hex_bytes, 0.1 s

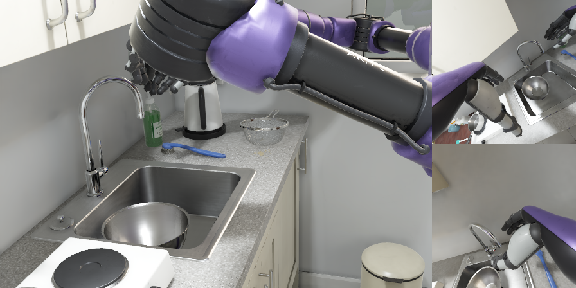R -197 390 1536, -51 59 -63, -77 0 63, 105, tips 26 16 218, 37 148 219, 7 148 219, -22 149 213, -48 152 191. L -79 254 1087, 0 100 0, 95 0 -30, 168, tips 26 19 216, 37 -182 218, 7 -183 219, -22 -184 213, -49 -181 180. Camera 695, -2 37 93, 100 6 0

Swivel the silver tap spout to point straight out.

81182B8FA8098398165F2800800800800800800800800800800800800800800800800800800800800800000800800800800800800800800800800800800800800800
